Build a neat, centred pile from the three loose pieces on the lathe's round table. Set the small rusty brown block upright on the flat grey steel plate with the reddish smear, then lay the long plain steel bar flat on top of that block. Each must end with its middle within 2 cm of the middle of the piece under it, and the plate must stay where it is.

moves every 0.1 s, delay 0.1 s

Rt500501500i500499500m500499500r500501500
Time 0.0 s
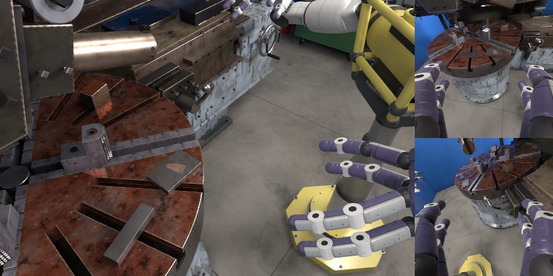C544 R543625560444547431438532572201t529383735i529616735m471616735r471384735e606680686 L553625340420547537548513587202t529617735i529383734m471383734r471617734e671691293

R495502496501500500500t500512500i500488500m500488500r500512500
R487504491503501500500
R476507484506501500500t500510499i500489499m500489499r500511499
R467509479508500499500t500506499i500490499m500490499r500510499
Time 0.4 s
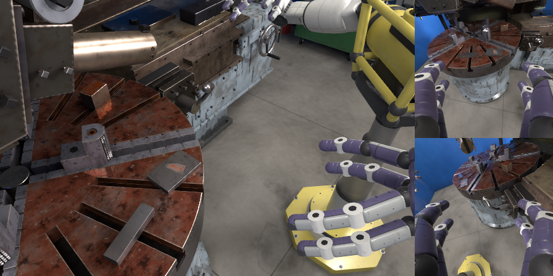C544 R537626556444550434438529573182t529396735i529604735m471603735r471397735e600678682 L553625340420547537548513587202t529617735i529383734m471383734r471617734e671690293

R460509476508500499500t500505500i500489500m500489500r500511500
R456509476508500499500t500506500i500488500m500488500r500512500
R452510475508500499500t500508500i500488500m500488500r500512500
R451509475507500499500t500508500i500488500m500488500r500512500e468490465
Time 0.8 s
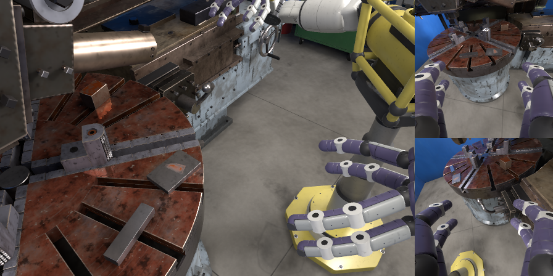C544 R519631546447560440438521575158t529405734i529589734m471589734r471411734e586672669 L553625340420547537548513587202t529617735i529383734m471383734r471617734e671690293

R450509476507500499500t500508500i500488500m500488500r500512500e471492466
R450509477506499500500t500508500i500488500m500488500r500512500e475491468
R450509478505499501500t500509500i500488500m500488500r500512500e478491469
R451509479504500501500t500510500i500489500m500489500r500511500e480494469
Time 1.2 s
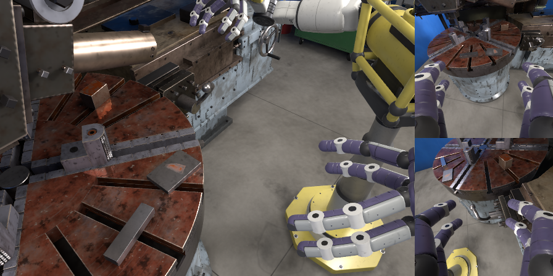C544 R498636537451567444435516575133t529415734i529574734m471574734r471426734e574667654 L553625340420547537548513587202t529617735i529383734m471383734r471617734e671690293

R450509478504500502500t500510500i500495500m500495500r500505500
R450510477504500502500t500510500i500496500m500496500r500504500
R449511478504500503500t500510500
R451511479503500503500t500501500i500494500m500494500r500506500
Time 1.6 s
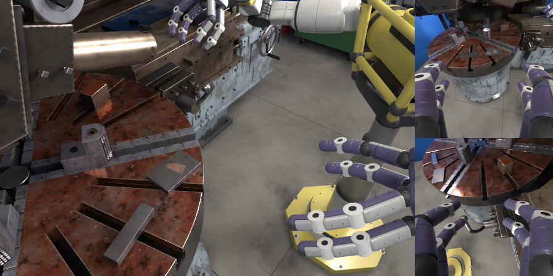C544 R477640527454571447433511574113t529429734i529567734m471567734r471433734e565662641 L553625340420547537547513587202t529617735i529383734m471383734r471617734e671690293

R450513479502500504500t500511499i500479498m500479498r500521498
R451514478501500504500t500505500i500494500m500494500r500506500
R451516478500500505500t500503500i500506500m500506500r500494500e491505472
R452516479499500506500i500512501m500512501r500488501
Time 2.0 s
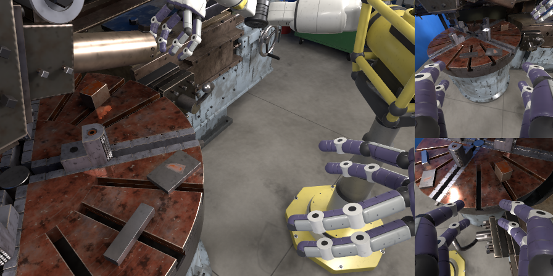C544 R457646518454572448431508572098t529435734i529559734m471559734r471441734e560659627 L553625340420547537548513587202t529617735i529383734m471383734r471617734e671690293

R452518480498500506500
R452519481498500507500
R451520482497500508500i500501500m500501500
R450520484496500508500r500499500
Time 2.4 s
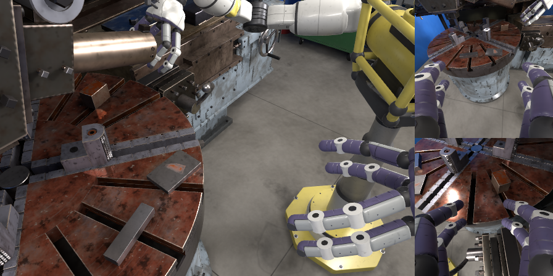C544 R436654509453569445428505569106t529434734i529565734m471565734r471435734e556659615 L553625340420547537547513587202t529617735i529383734m471383734r471617734e671690293

R451517489496501509500e497510479
R450515494496501509500e499510479
R457512499496501509500
R464510503497501508500
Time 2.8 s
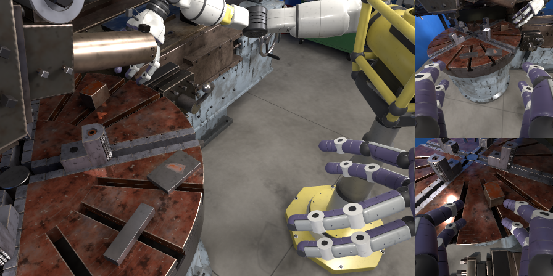C544 R416660506449562440425503566106t529434734i529566734m471566734r471434734e555659604 L553625340420547537548513587202t529617735i529383734m471383734r471617734e671690293

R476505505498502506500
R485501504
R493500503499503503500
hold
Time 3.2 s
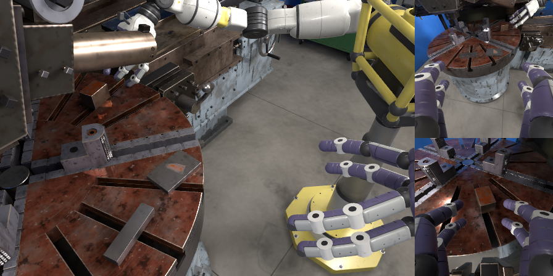C544 R409661507446558439426501567106t529434734i529566734m471566734r471434734e554658602 L553625340420547537548513587202t529617735i529383734m471383734r471617734e671691293

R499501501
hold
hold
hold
